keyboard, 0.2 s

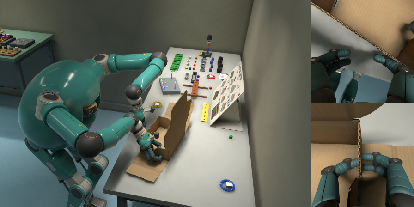R 55 935 1003, 61 76 -22, -34 0 -94, 0, tips 0 -9 129, 12 6 131, -12 7 124. L -33 899 1161, 20 98 2, 9 0 -100, 49, tips 0 33 133, 12 -32 131, -12 -33 131. Base. Camera 943, 2 53 85, 100 -3 0

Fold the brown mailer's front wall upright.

R> r1 j1
